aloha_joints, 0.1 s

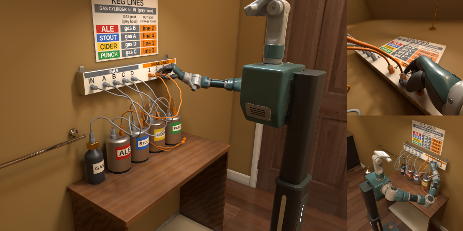R joints 65 37 -66 73 20 35 37, 704 -15 450, 64 74 -20, -10 34 94, 4, tips 18 35 124, 16 63 125, 6 45 63, -10 43 56, -22 42 51. Torso joints 786. Base. Camera -442 1031 727, 67 -67 -32, -71 -71 1
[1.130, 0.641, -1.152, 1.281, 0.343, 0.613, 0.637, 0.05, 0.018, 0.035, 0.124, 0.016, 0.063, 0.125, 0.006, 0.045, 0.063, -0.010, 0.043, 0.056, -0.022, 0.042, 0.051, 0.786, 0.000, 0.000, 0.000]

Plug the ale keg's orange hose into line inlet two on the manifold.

[1.126, 0.648, -1.147, 1.298, 0.346, 0.594, 0.634, 0.06, 0.018, 0.033, 0.124, 0.017, 0.064, 0.125, 0.006, 0.045, 0.062, -0.011, 0.043, 0.055, -0.022, 0.042, 0.051, 0.785, 0.001, 0.000, 0.001]
